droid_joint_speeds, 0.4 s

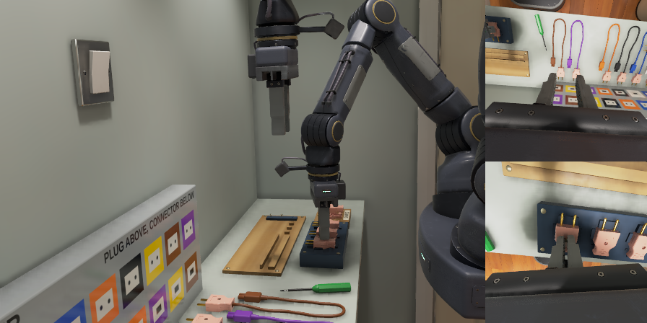R joints -26 44 9 110 -35 44 50, 376 0 61, 0 0 -100, 21 -98 0, 4. L joints -15 7 -9 87 -19 88 7, 413 270 326, -1 0 -100, 0 100 0, 30. Torso joints 514. Base. Camera 269 1054 417, 25 -95 -18, -97 -25 -5

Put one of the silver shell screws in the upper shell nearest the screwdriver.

[0.00, 0.00, 0.00, 0.00, 0.00, 0.00, 0.00, 0.83, 0.00, 0.00, 0.00, 0.00, 0.00, 0.00, 0.00, 0.73, 0.000, 0.000, 0.000, 0.000]
